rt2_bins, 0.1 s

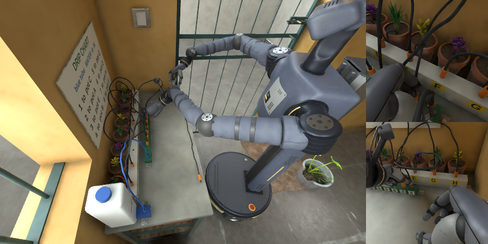R 571 -238 138, -16 62 -77, 97 25 0, 8, tips 15 30 124, 15 63 125, 6 44 74, -10 41 66, -22 39 60. L 714 -68 59, 51 -38 -77, -45 -88 13, 0, tips 13 -35 125, 17 -56 126, 7 -45 62, -11 -43 55, -22 -42 51. Base. Camera 445 585 751, 5 -66 -75, -99 -14 6

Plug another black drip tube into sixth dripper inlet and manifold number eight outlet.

0 128 128 128 128 128 128 233 128 128 128 128 128 128 128 128 128 128 128 128 128 128 128 128 128 128 128 128 128 255 128 128 128 128 128 128 128 128 128 128 128 128 128 128 128 128 128 128
